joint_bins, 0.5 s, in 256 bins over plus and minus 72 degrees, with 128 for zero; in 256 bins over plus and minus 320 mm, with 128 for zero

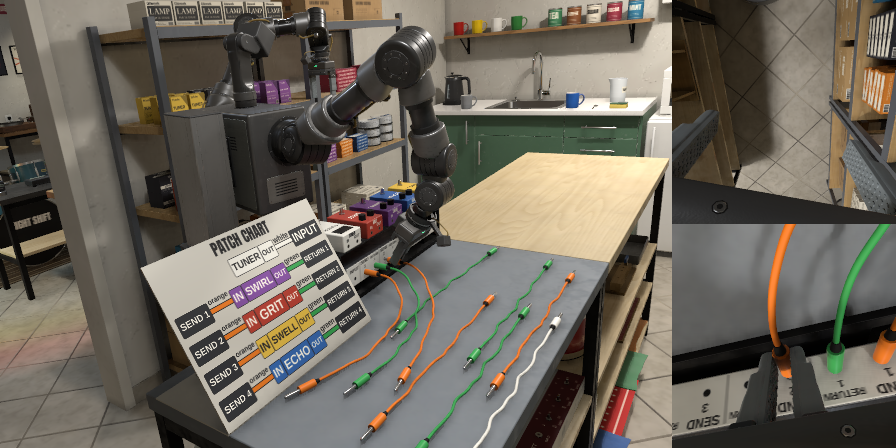R joints -9 126 -58 129 -16 29 4, 160 -478 64, -15 49 -86, -96 -28 0, 13. L joints 148 18 -138 79 -84 56 130, 528 284 405, 0 0 -100, 0 100 0, 110. Torso joints 711. Base. Camera -679 -1401 576, 55 77 -31, 79 -60 -9

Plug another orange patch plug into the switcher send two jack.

129 128 128 132 128 124 129 0 128 128 128 128 128 128 128 255 128 128 128 128
